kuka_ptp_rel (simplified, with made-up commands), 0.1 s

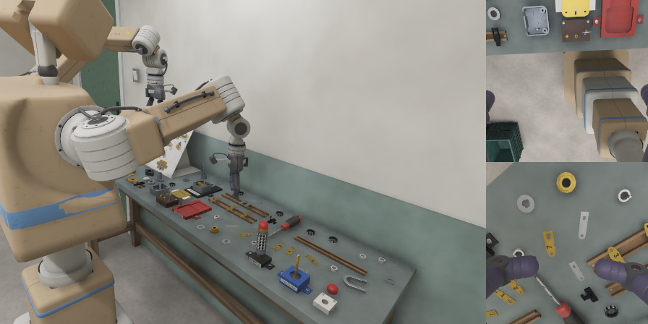R joints 107 -2 -124 57 -70 32 96, 488 -140 144, 0 0 -100, 60 80 0, 44, tips 0 -31 130, 0 30 131. L joints 136 17 -115 88 -84 43 -117, 399 203 328, 0 0 -100, 0 -100 0, 126, tips 0 75 146, 0 -74 147. Torso joints 552. Base. Camera -170 -778 569, 70 64 -32, 69 -72 7

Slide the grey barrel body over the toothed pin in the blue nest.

R: PTP_REL {A1 -0.01, A2 -0.07, A3 -0.04, A4 -0.08, A5 -0.01, A6 0.05, A7 -0.01}
R: GRIP(44.1)
L: PTP_REL {A1 -0.01, A2 0.03, A3 -0.04, A4 -0.03, A5 0.01, A6 0.00, A7 -0.06}
SET_base({forward 6.2, left 11.2, turn_left 0.00})
